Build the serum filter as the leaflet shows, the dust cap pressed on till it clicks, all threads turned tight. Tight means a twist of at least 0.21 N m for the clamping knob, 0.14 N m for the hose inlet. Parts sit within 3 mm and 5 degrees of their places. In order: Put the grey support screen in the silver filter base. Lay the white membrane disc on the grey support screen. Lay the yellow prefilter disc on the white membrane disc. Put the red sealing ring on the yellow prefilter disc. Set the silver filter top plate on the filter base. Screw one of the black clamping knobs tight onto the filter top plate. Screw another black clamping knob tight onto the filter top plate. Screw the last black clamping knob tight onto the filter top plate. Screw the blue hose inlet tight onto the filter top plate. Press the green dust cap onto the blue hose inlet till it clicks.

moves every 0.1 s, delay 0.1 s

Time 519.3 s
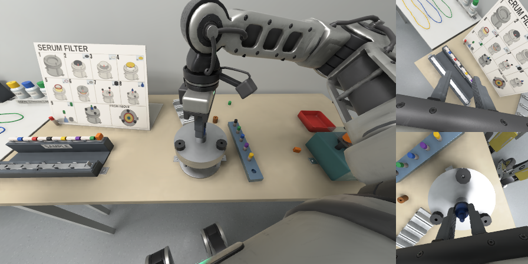C546 R501563310500600500467499406024e572519322 L387519300468582548576492564040e375512220 E478546

R500500500500560500500
R500500500500560500500
R500500500499560500500
R500500500499560500500e501492498
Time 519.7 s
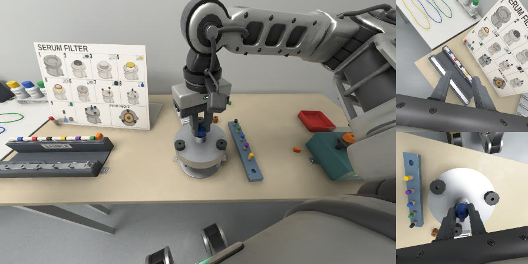C546 R501563310500600500406500466024e572515322 L387519300468582548576492564040e375512220 E478546

R500500500499560499500
R500500500500560499500
R500500500500560500500e501491497
R500500500499560500500
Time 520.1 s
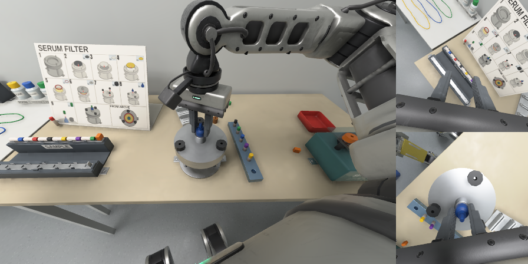C546 R501563311500600500414500552024e573513321 L387519300468582548576492564040e375512220 E478546

R500500500499560499500
R500500500499560499500e500491498
R500500500499560499500
R500500500499560499500
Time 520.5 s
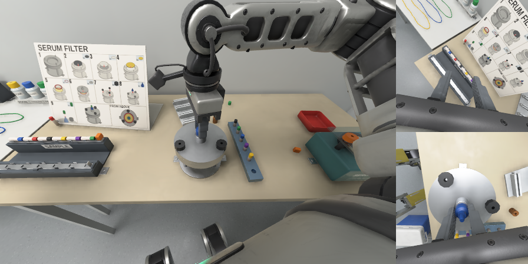C546 R501563311500600500486500599024e573509320 L387519300468582548576492564040e375512220 E478546

R500500500499560500500e500490496
R500500500500560500500
R500500500500560500500
R500500500499560500500
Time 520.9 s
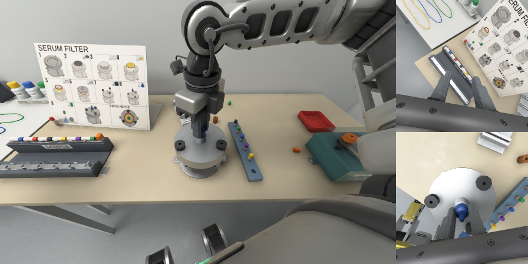C546 R501563311500600500568500574024e573505318 L387520300468582548576492564040e375512220 E478546

R500500500499560500500e499488495
R500500500499560500500
R500500500500560500500
R500500500500560500500
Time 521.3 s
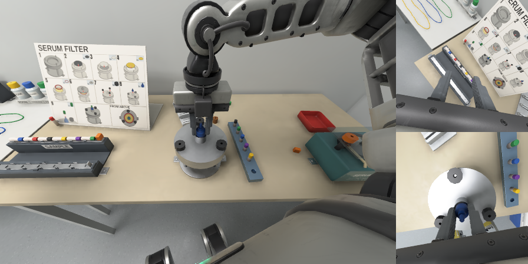C546 R501563311500600500600500494024e573501317 L387519300468582548576492564040e375512220 E478546

R500500500499560500500
R500500500499558499500e498487494
R500500500499540499500
R500500500500517500500
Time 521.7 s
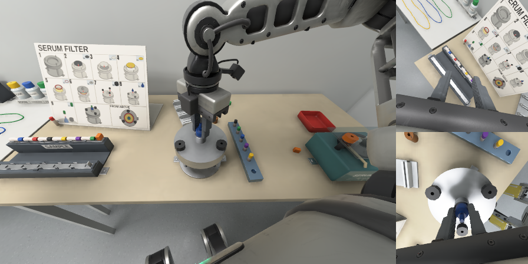C546 R501563311499600500559500420024e572496314 L387519300468582548576492564040e374512220 E478546

hold
hold
R500500500500500500510
hold
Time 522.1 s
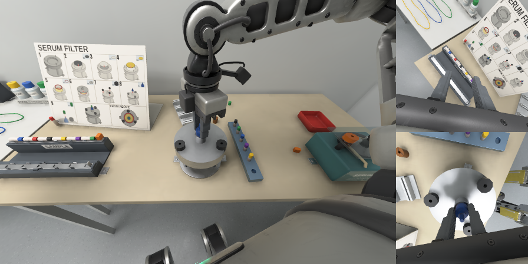C546 R501563311499600500547500412024e572495314 L387519300468582548576492564040e375512220 E478546

R500500500500498500500
R500500500500480500500
R500500500500456500500
R500501500500443500500
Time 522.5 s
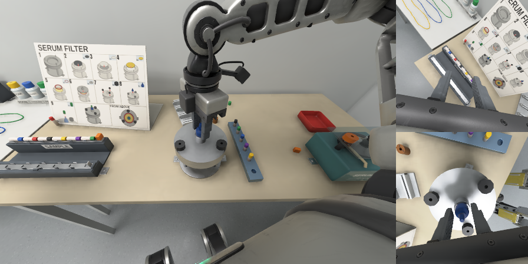C546 R501563311499600500556500417034e572496314 L387519300468582548576492564040e375512220 E478546

R500500501500441500500
R500500500500440500500e500508504
R500500500500440500500
R500500500500440500500
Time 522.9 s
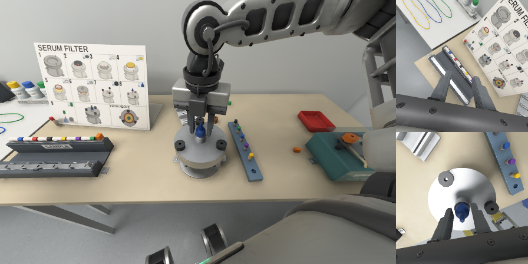C546 R501563311500600499599500489034e573501317 L387519300468582548576492564040e375512220 E478546

R500500501500440501500
R500500500500440501500e501508503
R500500500500440500500
R500500500500440500500
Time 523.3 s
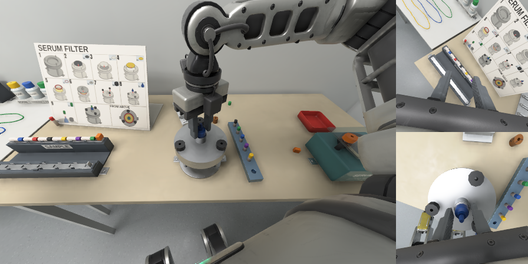C546 R501564311500600499572501570034e573505318 L387520300468582548576492564040e374512220 E478546

R500501500500440501500
R500500500500441501500e501507502
R500500500500441500500
R500500500500440500500
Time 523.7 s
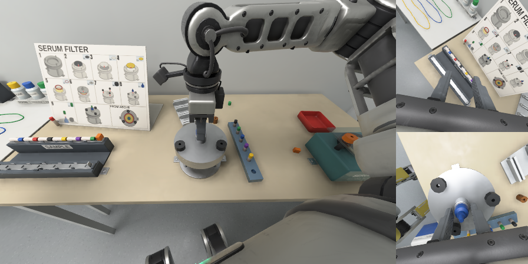C546 R501564311500600499491501600034e573509320 L387520300468582548576492564040e374512220 E478546

R500500500500440501500
R500500500500440501500e500506501
R500500500500440500500
R500500500500440500500
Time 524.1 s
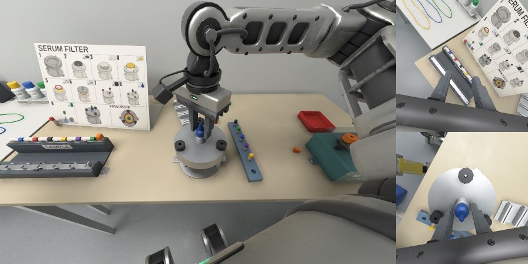C546 R501564311500600499417500556034e573513321 L387520300468582548576492564040e374512220 E478546

R500500500500440501500
R500500500500440501500e499505501
R500500500500440500500
R500500500501440500500
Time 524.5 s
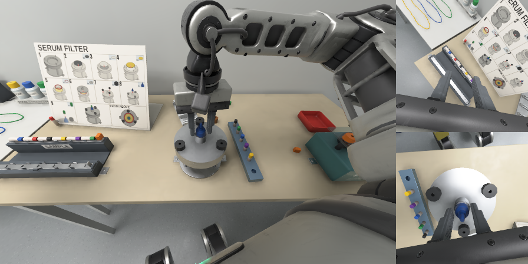C546 R501563311500600499404499471034e572516322 L387519300468582548576492564040e375512220 E478546

R500500500500440500500
R500500500500440500500e499507502
R500500500500442500500
R500500500500460500500
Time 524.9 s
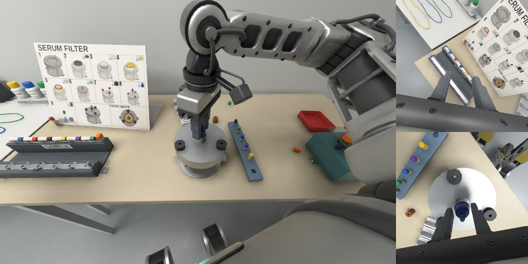C546 R501563311500600499462499408034e572519322 L387519300468582548576492564040e375512220 E478546

R500501500500483500466
hold
R500500500
hold
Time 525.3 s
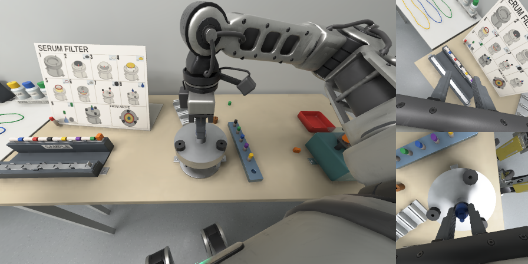C546 R501564311500600499497499400025e571521323 L387520300468582548576492564040e375512220 E478546

R500500500500502500500
R500500500500520500500e502495499
R500500500500544500500
R500500500500557500500
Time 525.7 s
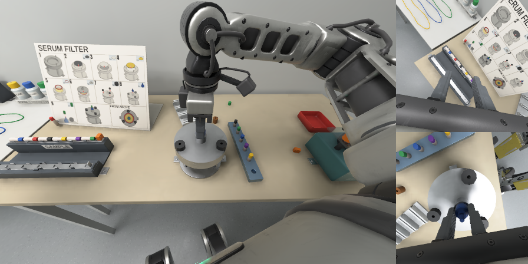C546 R501564310500600499485499401024e571520323 L387520300468582548576492564040e375512220 E478546

R500500500500559500500e501492498
R500500500500560500500
R500500500500560500500
R500500500500560499500e500491498
